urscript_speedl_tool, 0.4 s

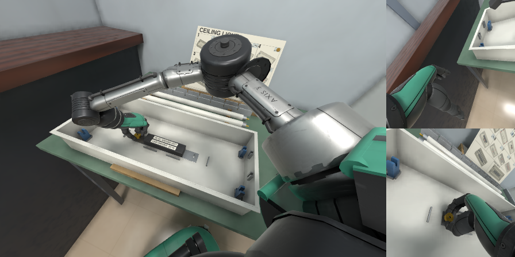R -185 404 336, 0 100 -1, 58 1 82, 17, tips 13 32 124, 24 64 125, 5 64 124, -10 43 56, -22 42 51. L -443 285 93, 0 100 0, 52 0 -85, 96, tips 15 12 123, 21 -106 124, 4 -106 125, -13 -107 122, -28 -104 102. Base. Head -32 37. Camera 427, 7 72 70, 100 -9 0

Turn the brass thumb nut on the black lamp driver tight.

speedl(in_tool([0.000, -0.001, 0.000, -0.01, 0.01, 1.20]), a=5) # right
rq_move(251) # right
set_thumb([0.004, 0.002, -0.002]) # right
set_index([0.000, 0.000, 0.000]) # right
set_middle([0.000, 0.000, 0.000]) # right
set_ring([0.000, 0.000, 0.000]) # right
set_little([0.000, 0.000, 0.000]) # right
speedl(in_tool([0.000, 0.000, 0.000, 0.00, 0.00, 0.00]), a=5) # left
rq_move(0) # left
set_thumb([0.000, 0.000, 0.000]) # left
set_index([0.000, 0.000, 0.000]) # left
set_middle([0.000, 0.000, 0.000]) # left
set_ring([0.000, 0.000, 0.000]) # left
set_little([0.000, 0.000, 0.000]) # left
set_base([0.000, 0.000, 0.000])
set_head([0.00, 0.00])
